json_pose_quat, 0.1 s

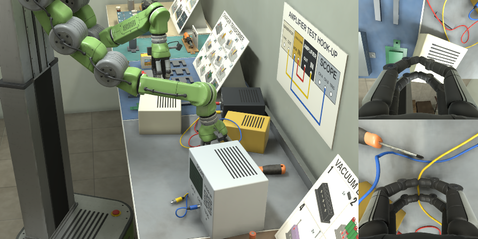R 666 -151 21, 27 2 -96, -80 -56 -24, 0, tips 18 -6 130, 18 7 131, -18 7 131, -18 -6 131. L 374 140 156, 9 -15 -98, 52 -84 18, 0, tips 18 6 142, 18 -4 143, -18 -5 142, -18 5 142. Base. Camera 906 -1637 1014, -22 84 -49, 97 25 0
{"right": {"position": [0.666, -0.151, 0.021], "rotation": [0.074, -0.875, 0.465, -0.115], "gripper": 0.000, "thumb": [0.018, -0.006, 0.130], "index": [0.018, 0.007, 0.131], "middle": [-0.018, 0.007, 0.131], "ring": [-0.018, -0.006, 0.131]}, "left": {"position": [0.374, 0.140, 0.156], "rotation": [0.086, 0.958, 0.273, 0.025], "gripper": 0.000, "thumb": [0.018, 0.006, 0.142], "index": [0.018, -0.004, 0.143], "middle": [-0.018, -0.005, 0.142], "ring": [-0.018, 0.005, 0.142]}, "base": [0.000, 0.000, 0.000]}

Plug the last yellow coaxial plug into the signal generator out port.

{"right": {"thumb": [0.018, 0.002, 0.125], "index": [0.018, -0.007, 0.121], "middle": [-0.018, -0.008, 0.121], "ring": [-0.018, 0.009, 0.121]}, "left": {"thumb": [0.018, -0.012, 0.132], "index": [0.018, 0.022, 0.125], "middle": [-0.018, 0.021, 0.125], "ring": [-0.018, -0.020, 0.126]}}
